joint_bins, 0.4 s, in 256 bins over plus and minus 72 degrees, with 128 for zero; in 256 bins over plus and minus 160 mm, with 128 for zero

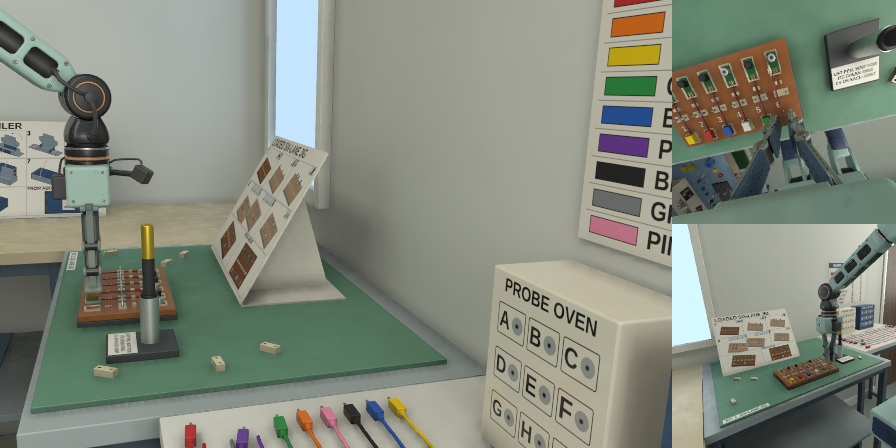R joints 22 1 34 126 0 53 -168, 363 72 77, 0 1 -100, 1 -100 -1, 13. Torso joints 256. Base. Camera 396 -974 374, 33 92 -20, 94 -33 3

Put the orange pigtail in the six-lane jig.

128 129 127 131 127 124 128 13 128 128 128 128
